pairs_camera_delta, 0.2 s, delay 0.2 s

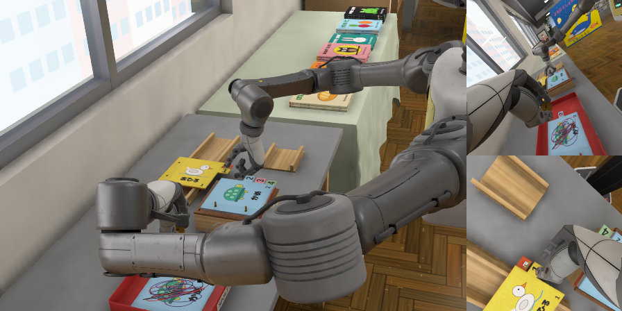R 1 39 1575, -66 50 56, 66 74 12, 12, tips 15 31 134, 17 71 136, 7 47 80, -11 44 71. L -105 138 1037, 15 70 70, -14 72 -68, 16, tips 16 -33 134, 26 -65 135, 7 -65 134, -11 -47 60. Base. Camera 816, -5 -88 -47

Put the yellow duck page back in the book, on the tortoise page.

R: position x=-24 y=+0 z=+10 rotation rx=+0.3 ry=-0.2 rz=+0.3 grip=+1 thumb thumb_x=+0 thumb_y=+0 thumb_z=+0 index index_x=+0 index_y=+0 index_z=+0 middle middle_x=+0 middle_y=+0 middle_z=+0 ring ring_x=+0 ring_y=-1 ring_z=+0 | L: position x=+0 y=+0 z=+0 grip=-15 thumb thumb_x=-6 thumb_y=-14 thumb_z=-4 index index_x=-2 index_y=+7 index_z=-2 middle middle_x=+0 middle_y=+6 middle_z=-3 ring ring_x=+0 ring_y=+1 ring_z=+0 | base forward=+0 left=+0 turn_left=+0.0
